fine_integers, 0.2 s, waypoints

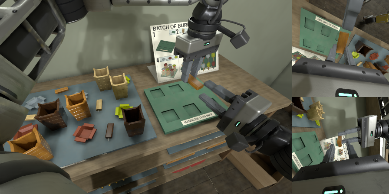R 426 7 1094, 55 83 0, 0 0 100, 36. L 466 67 1100, 0 0 -100, -83 55 0, 24. Base. Head 26 45. Camera 113 36 1339, 63 32 -71, 45 -90 0
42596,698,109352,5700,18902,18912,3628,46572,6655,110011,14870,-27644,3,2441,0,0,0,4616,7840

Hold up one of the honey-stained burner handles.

43146,1433,109215,5579,18906,18872,2828,46578,6758,110006,14846,-27641,17,1445,4,3,-1,4612,7839
